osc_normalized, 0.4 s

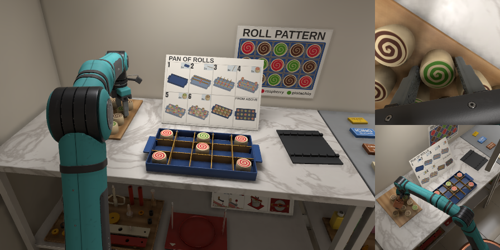R 866 137 40, 0 0 -100, -74 -67 0, 55. Base. Camera -149 -205 599, 85 4 -52, 6 -100 2

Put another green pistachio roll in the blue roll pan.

[-0.003, 0.004, -0.004, -0.002, 0.003, 0.000, 0.08, 0.000, 0.000, 0.000]
